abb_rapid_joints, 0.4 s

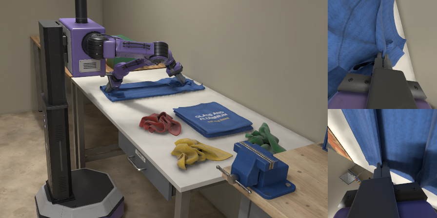R joints 89 18 56 126 -119 -25 126, 218 105 824, -20 65 -74, 0 -75 -66, 5. L joints 66 18 103 68 -121 -69 130, 696 58 846, 59 -9 -80, 63 -56 53, 7. Torso joints 743. Base. Camera -389 -1926 1546, 41 84 -37, 91 -42 5
T_ROB_R: MoveAbsJ [88.7,17.8,56.3,125.8,-119.1,-25.4,126.0], vmax, fine, tool0;
T_ROB_R: g_MoveTo 5.1;
T_ROB_L: MoveAbsJ [65.9,18.1,102.6,68.4,-120.9,-69.0,130.1], vmax, fine, tool0;
T_ROB_L: g_MoveTo 6.6;
Set_torso [743.5];
Set_base [0.0,0.0,0.0];

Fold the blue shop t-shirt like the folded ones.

T_ROB_R: MoveAbsJ [95.1,18.2,56.6,128.6,-113.0,-23.6,124.3], vmax, fine, tool0;
T_ROB_R: g_MoveTo 28.2;
T_ROB_L: MoveAbsJ [68.1,18.7,103.1,71.4,-117.9,-73.1,131.1], vmax, fine, tool0;
T_ROB_L: g_MoveTo 30.5;
